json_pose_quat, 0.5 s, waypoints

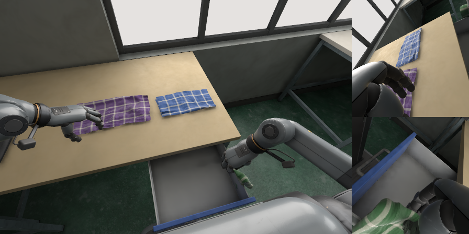R 291 -290 759, 0 -18 -98, 1 98 -18, 0, tips 18 45 120, 25 60 124, 6 60 124, -13 55 121. L 493 200 892, 2 -4 -100, -49 87 -5, 59, tips 17 -9 124, 27 -85 125, 6 -85 125, -16 -85 121. Base. Head -14 52. Camera 143 -18 1353, 59 -15 -80, -24 -97 0
{"right": {"position": [0.291, -0.290, 0.759], "rotation": [0.002, -0.005, -0.996, 0.091], "gripper": 0.000, "thumb": [0.018, 0.045, 0.120], "index": [0.025, 0.060, 0.124], "middle": [0.006, 0.060, 0.124], "ring": [-0.013, 0.055, 0.121]}, "left": {"position": [0.493, 0.200, 0.892], "rotation": [0.004, -0.256, 0.966, -0.023], "gripper": 0.059, "thumb": [0.017, -0.009, 0.124], "index": [0.027, -0.085, 0.125], "middle": [0.006, -0.085, 0.125], "ring": [-0.016, -0.085, 0.121]}, "base": [0.000, 0.000, 0.000], "head": [-0.246, 0.907]}

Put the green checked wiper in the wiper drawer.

{"right": {"position": [0.291, -0.183, 0.695], "rotation": [0.002, -0.004, -0.992, 0.128], "thumb": [0.020, 0.060, 0.112], "index": [0.024, 0.046, 0.119], "middle": [0.006, 0.053, 0.121]}, "left": {"gripper": 0.060, "middle": [0.006, -0.084, 0.125], "ring": [-0.016, -0.084, 0.121]}, "head": [-0.245, 0.906]}
